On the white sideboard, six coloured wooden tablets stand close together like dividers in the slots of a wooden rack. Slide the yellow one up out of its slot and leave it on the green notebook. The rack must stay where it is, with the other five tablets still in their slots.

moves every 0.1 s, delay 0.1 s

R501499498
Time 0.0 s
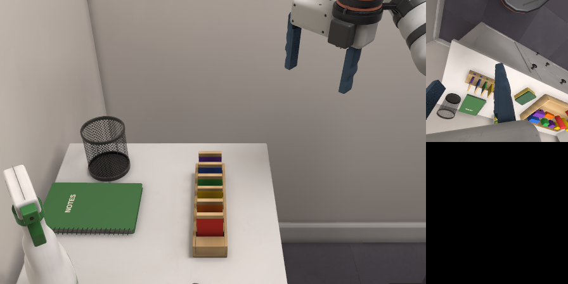C539 R552601409500600500571500429096e582570465

R501502498e498504500
R500508498e498510500
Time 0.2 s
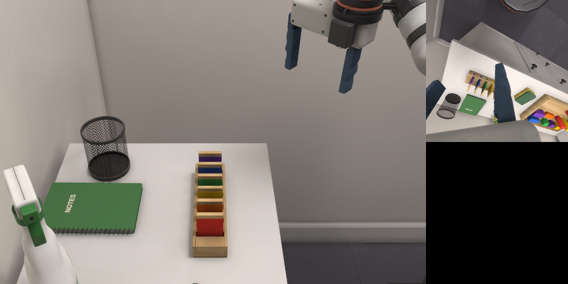C539 R552601409500600500571500429096e582570465

R500515499e498517500
R500521499e491529501
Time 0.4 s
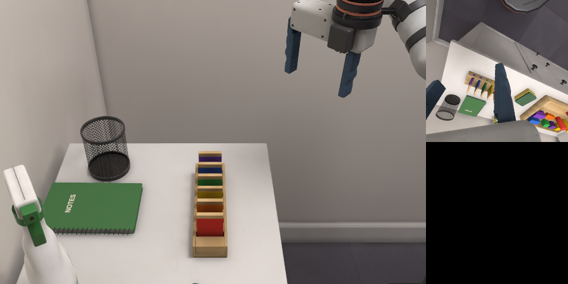C539 R552603409500600500571500429096e581572465

R500526499e471551502
R500526499e471551500
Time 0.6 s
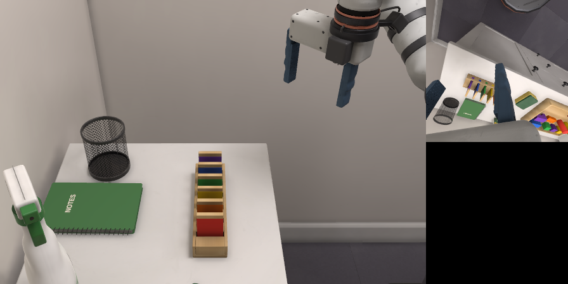C539 R552609409500600500571500429096e580578465

R500523498e490531499
R501520498e501519500
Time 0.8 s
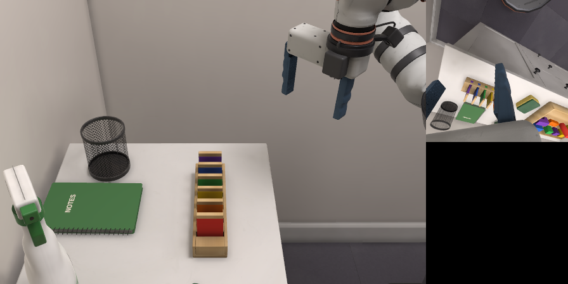C539 R552614409500600499571500429096e573590465

R502520498e498522499
R501520499e500521500
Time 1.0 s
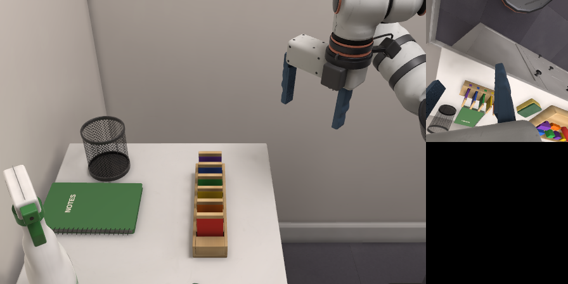C539 R552620409500600500571500429096e574594465

R499516499e524496500
R500508499e531484498
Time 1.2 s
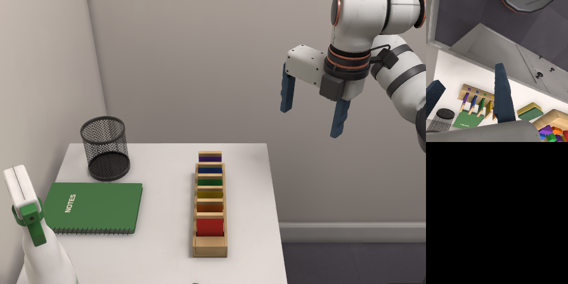C539 R552624409500600500571499430096e574599465

Re514492498
hold
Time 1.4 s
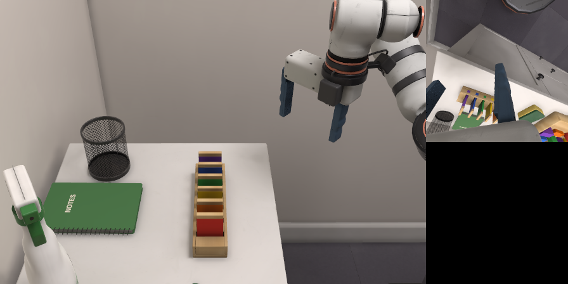C539 R552625409500600500571500430096e581595465

hold
hold
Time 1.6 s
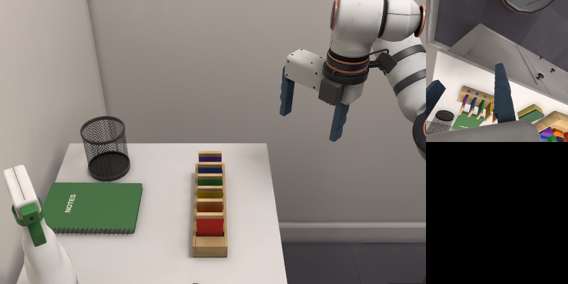C539 R552625409500600500571500429096e582594465

hold
R495500495500503502460
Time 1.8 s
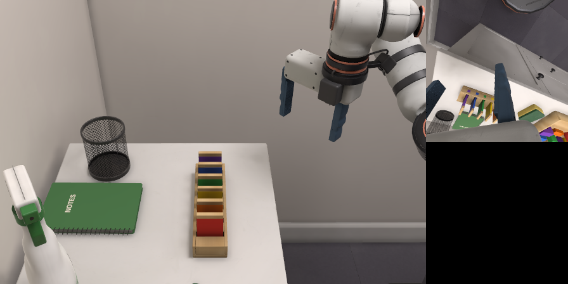C539 R552625409500600500571500429096e582595465

R488501492499506505460
R482501489499509507460
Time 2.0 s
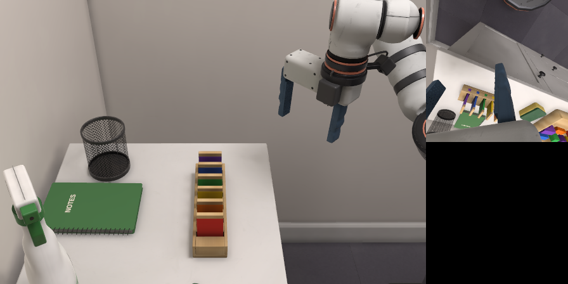C539 R550626408498600500569501427090e582593464

R478502488498511508460
R474501487497513509460
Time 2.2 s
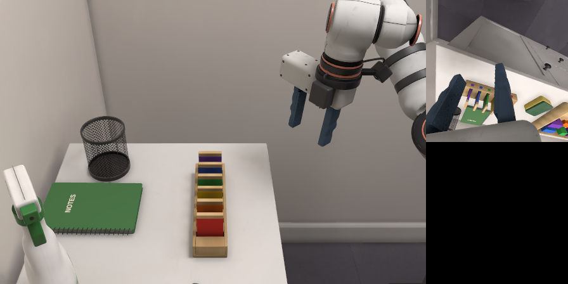C539 R546626406493600499563504422050e582591463

R471501486497514509474
R470501486497514510500
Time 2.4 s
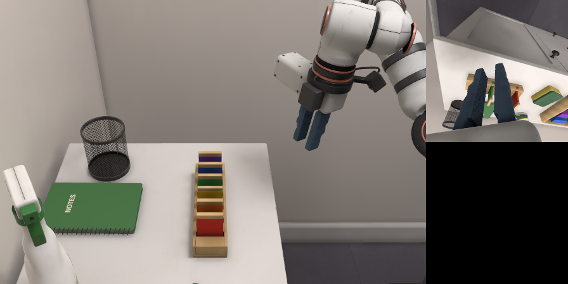C539 R539626404486599498554506416014e581591462

R470501486497514511500
R469502486496514511500
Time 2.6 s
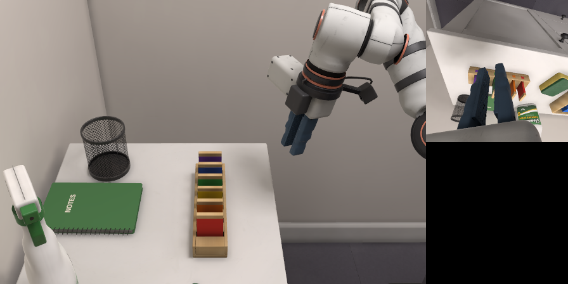C539 R533627401479598498545508411014e580587459

R469501486496513511500
R469500485495513511500
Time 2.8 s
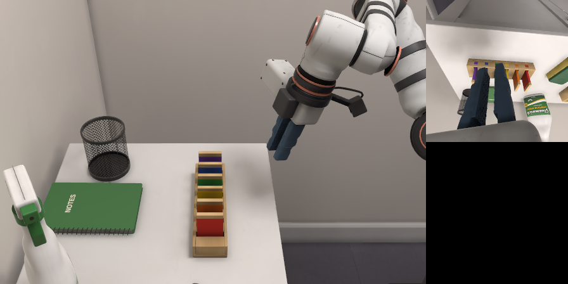C539 R528627399473596498537508407014e578586457

R468500485495513512500
R467500486495512512500
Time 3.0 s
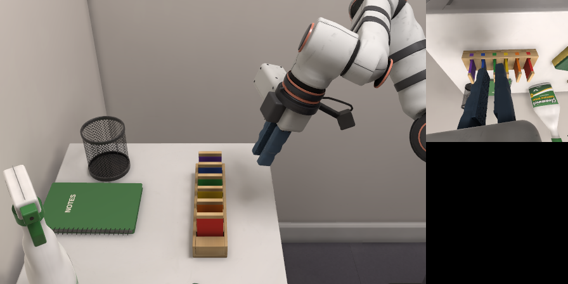C539 R519628395463593498524507403014e577583454

R467501486495512512500
R470501487495511511500
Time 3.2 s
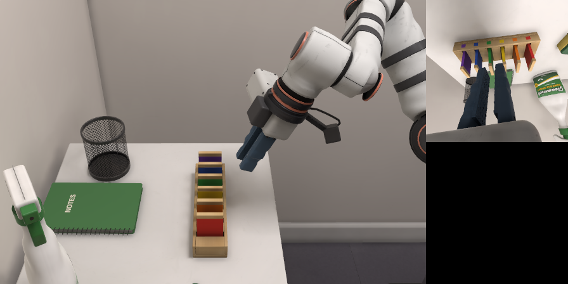C539 R511628392455589498515506401014e574582451

R474501488496509510500
R479501491497507508500
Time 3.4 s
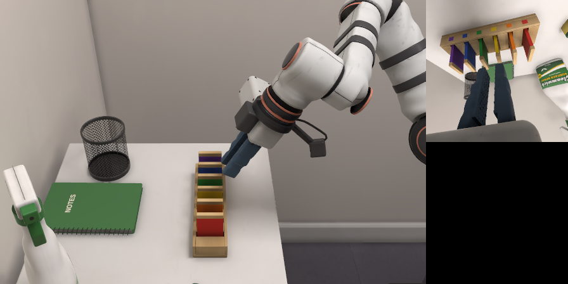C539 R505629390449586499507503400014e572580448

R484501493497505506500
R492500496
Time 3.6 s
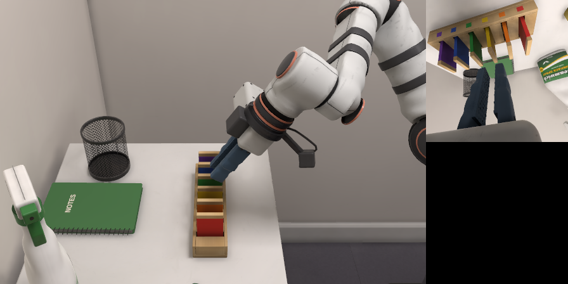C539 R501629388445584500503502400014e570579445

hold
R501499499
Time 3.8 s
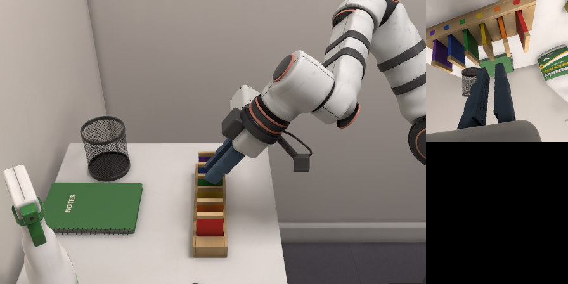C539 R499629388443582500501500400014e569579444

hold
hold
hold
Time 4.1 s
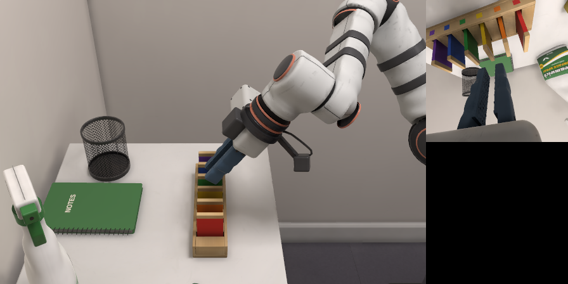C539 R499629388443582500501500400014e569580444

hold
R501499498
hold
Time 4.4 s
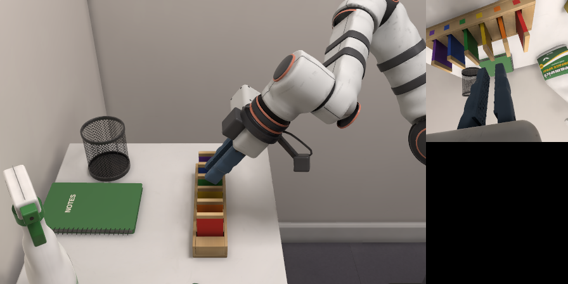C539 R499629388443582500501500400014e569580444

hold
hold
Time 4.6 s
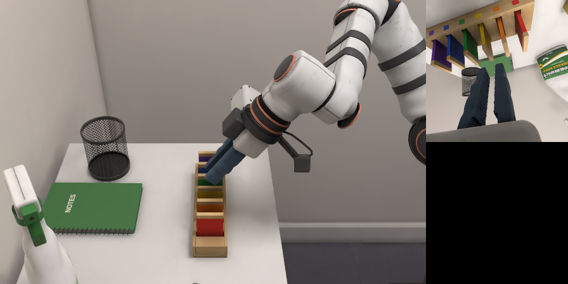C539 R499629387443582500501500400014e570579444

R500507500500501501500
R499515501
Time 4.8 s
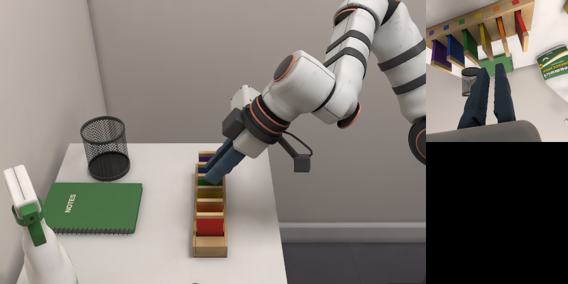C539 R499629387443582500500500400014e570579444

R498519501
R500518500
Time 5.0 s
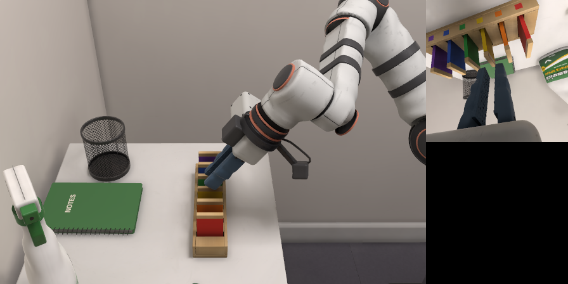C539 R499633388442582500500500400014e566583446

R501515500
R501512501
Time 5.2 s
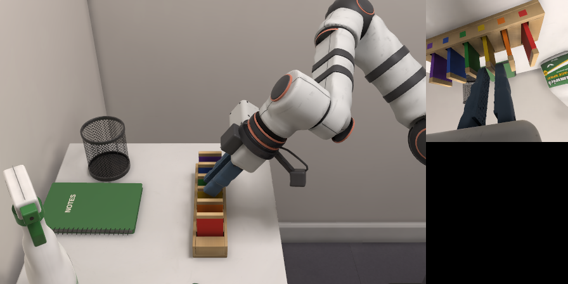C539 R499638388442582500500500400014e563589448

R500508501
R500505500
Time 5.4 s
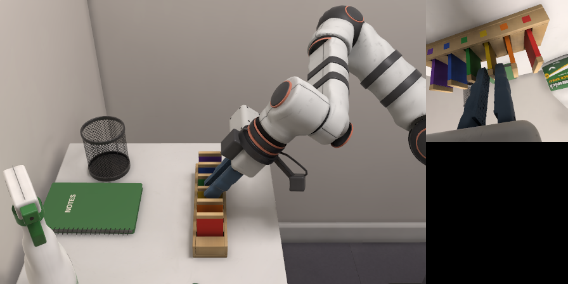C539 R499640388442582500500500400014e560595450

hold
hold
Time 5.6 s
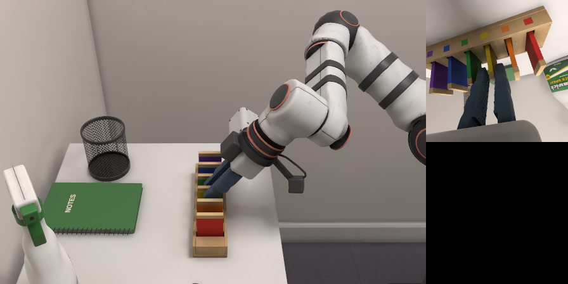C539 R498641389442582500500500400014e558597451

hold
R501499499500500500486
R501500499
hold
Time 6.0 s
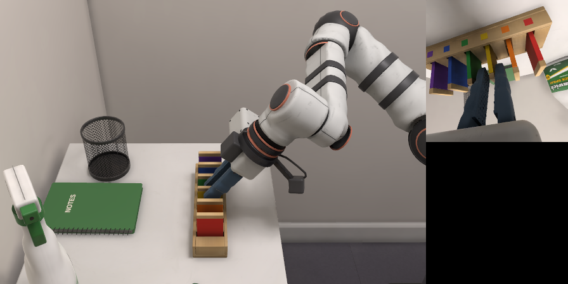C539 R499641389442582500500500400014e558597451

hold
hold
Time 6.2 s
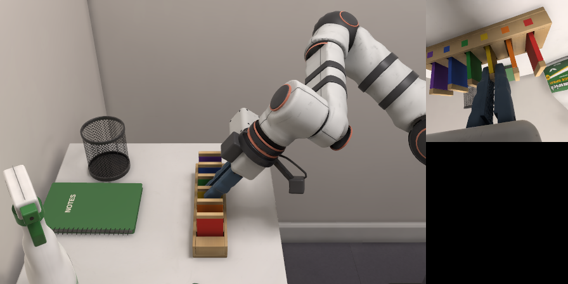C539 R499641389442582500500500400006e558598451

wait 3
R501496499
R501493499
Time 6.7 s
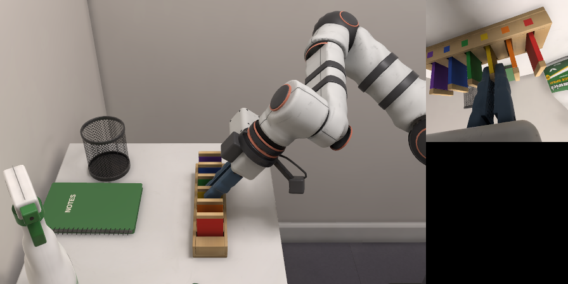C539 R499641389442582500500500400006e558598451

R501489499
R500486499
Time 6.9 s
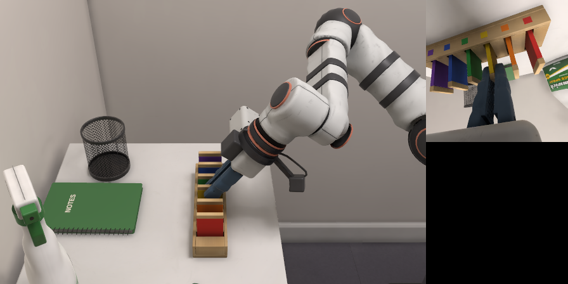C539 R499640389442582500500500400006e559595451

R500482499
R499481499
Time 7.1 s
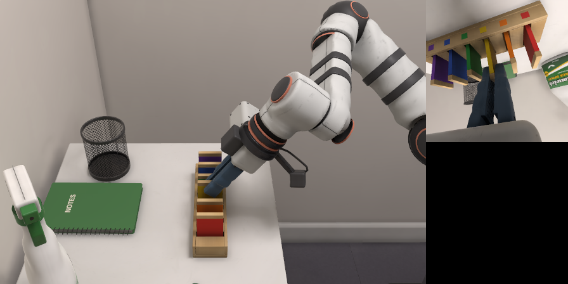C539 R499637389442582500500500400006e562591449

R490484500
R477489502
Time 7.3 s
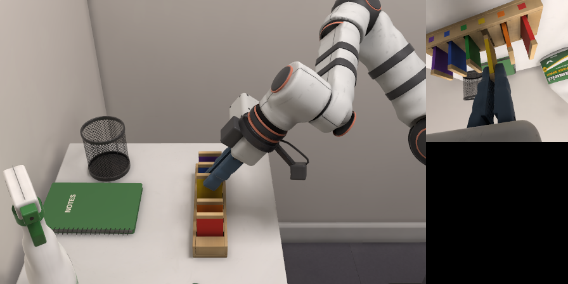C539 R498634389442582500500500400006e565585447

R465494505
R458497508500498501500
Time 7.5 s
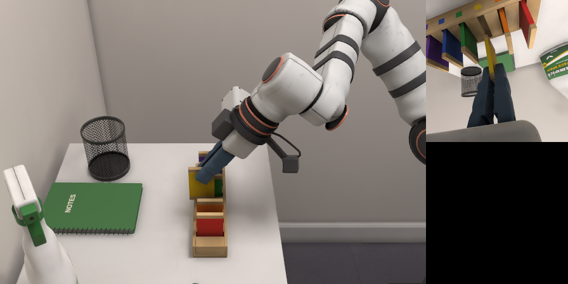C539 R493630389443582500500500400006e566582444

R456499510500495501500
R456501512500492501500
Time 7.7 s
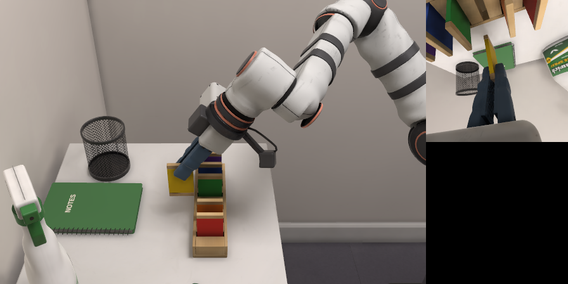C539 R484630391443582499502500400006e563582441

R458504513500489501500
R459506514501487501500
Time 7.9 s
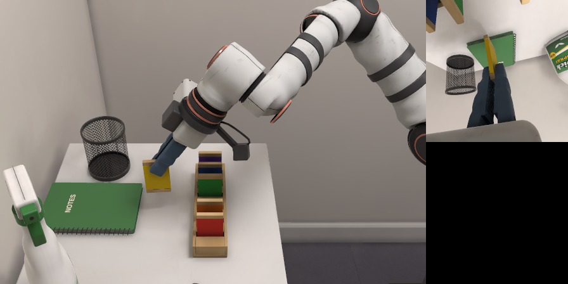C539 R474630393443582495508499400006e560583438

R465509515501489502500
R473510513500493502500
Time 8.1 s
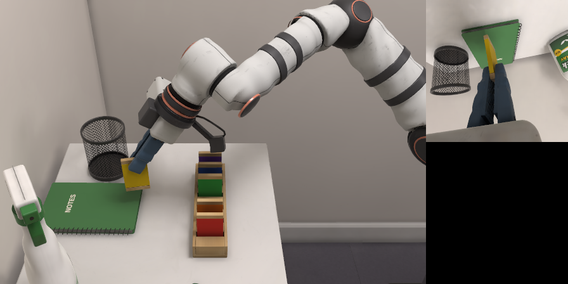C539 R465632396445582489519499402006e556585434

R483512510500497501500
R491512505
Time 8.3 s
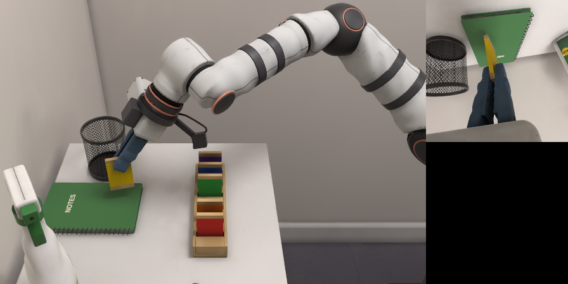C539 R460634399444582486524499403006e554586432

R497508502
R500502501501500500500
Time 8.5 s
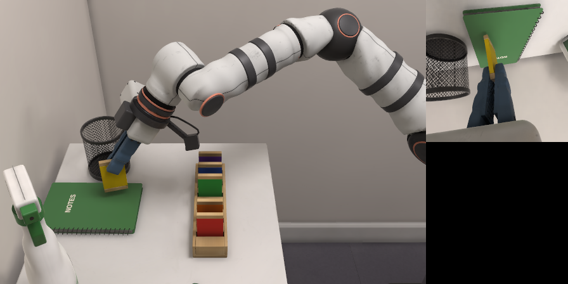C539 R456636400444582485526499403006e552588430

hold
hold
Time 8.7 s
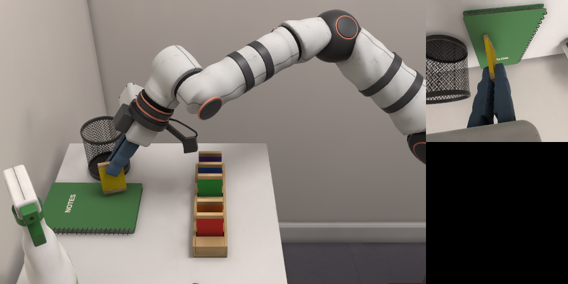C539 R456638401444582485526500403006e552588430

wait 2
R502500500
R502500501
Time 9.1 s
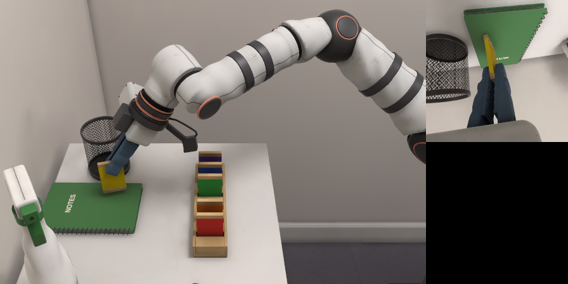C539 R456638401444582485526500403006e552588430

hold
hold
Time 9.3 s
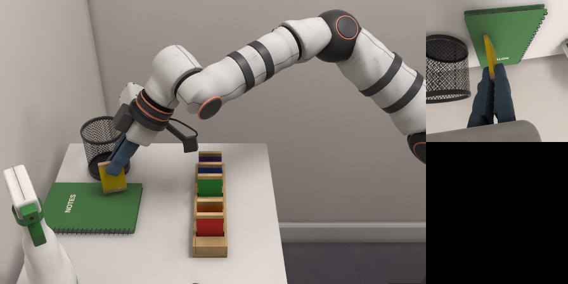C539 R456638401444582485526500403006e552588430

hold
R502500499
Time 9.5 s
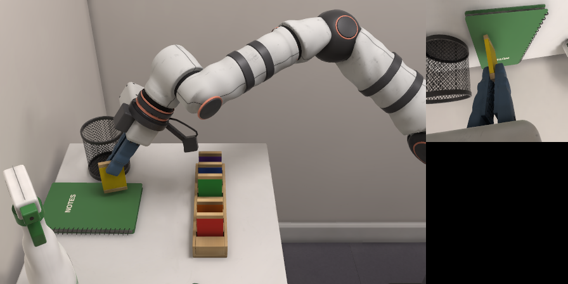C539 R456638401444582485526500403006e552588431

R502503499
R501504500
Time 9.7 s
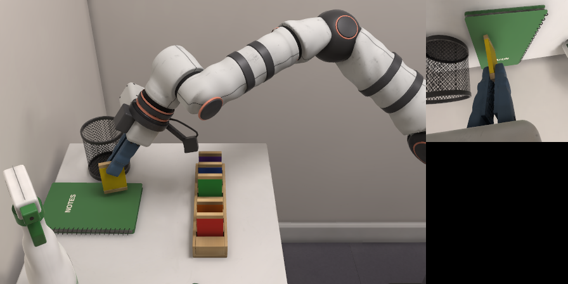C539 R456638401444582486526500403006e552588431

R501503500
R501502500
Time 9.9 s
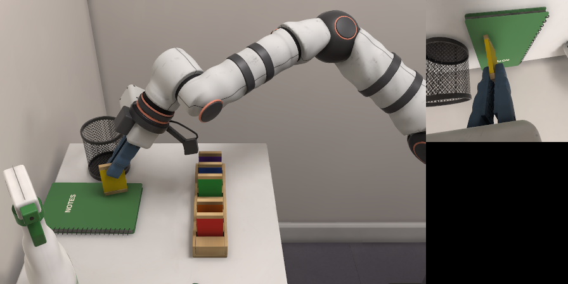C539 R456639401444582485526500403006e552589431

R501501500
R501501500
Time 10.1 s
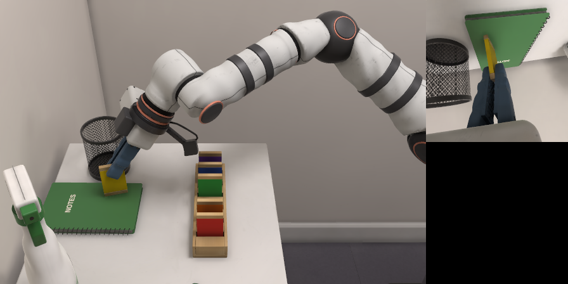C539 R456640401444582485526500403006e551589431

R501502500
R501503500
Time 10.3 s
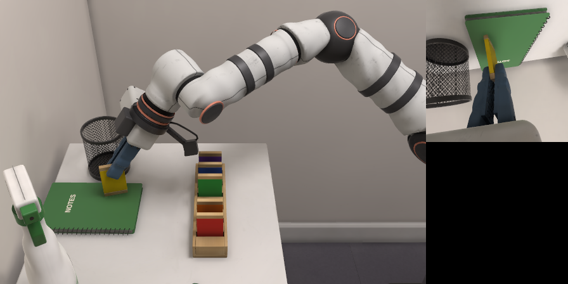C539 R456640401444582485526500403006e551589431

R501504500
hold
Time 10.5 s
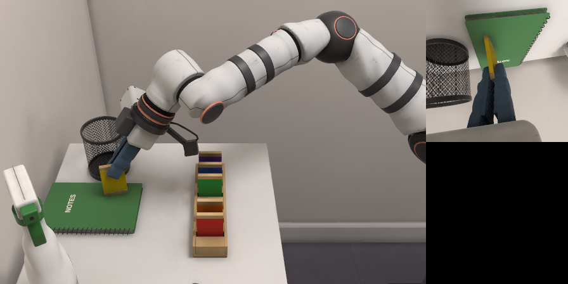C539 R456640401444581485526500403006e551589432

R501500500
hold
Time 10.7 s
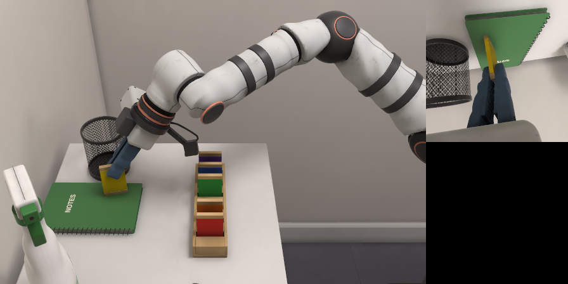C539 R456640401444581485526500403006e551589432

R501500499500500500500
hold
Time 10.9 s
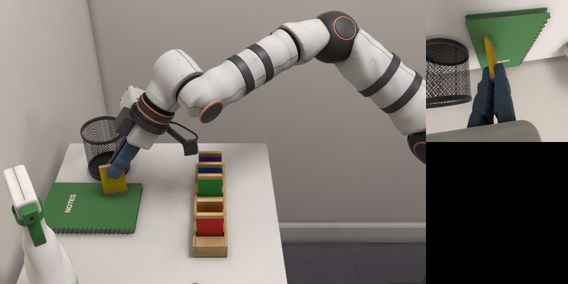C539 R456640401444582485526500403006e551589432

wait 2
R501500500500500500518
hold
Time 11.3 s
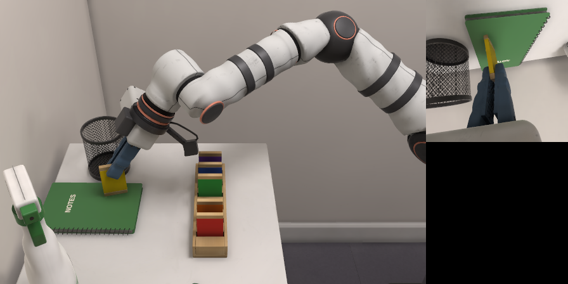C539 R456640401444581485526500403006e551589432

hold
hold
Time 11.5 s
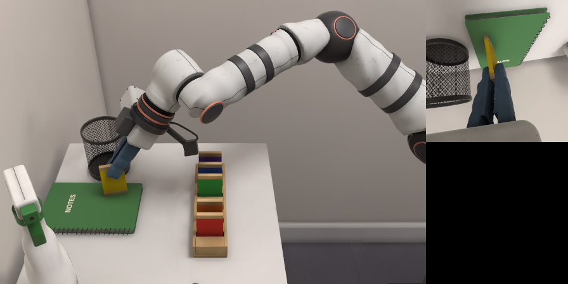C539 R456640401444582485526500403013e551589432

hold
R502499499
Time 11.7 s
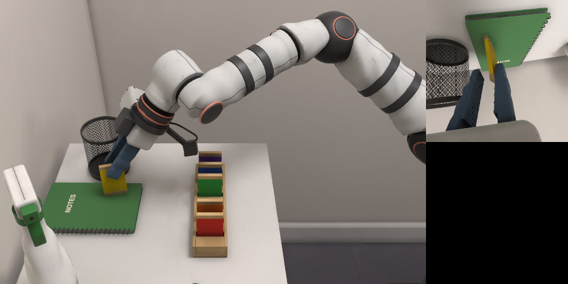C539 R456640401444582485526500403024e551589432

hold
R503497498
